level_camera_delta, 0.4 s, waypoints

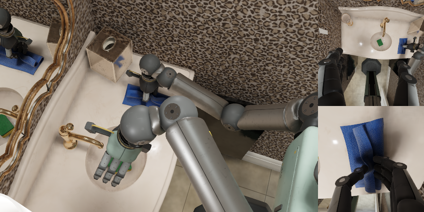R 18 1441 719, 0 100 -1, 29 1 96, 13, tips 0 -16 145, 23 14 146, 0 15 146, -23 14 147. L -64 923 301, -24 97 9, 32 0 95, 126, tips 0 76 145, 23 -74 147, 0 -74 147, -23 -74 147. Camera 2349, 4 91 42, 100 -4 0

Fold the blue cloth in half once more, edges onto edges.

R496499489500500500514t500491500i500509500m500508500r500510500 L500500500
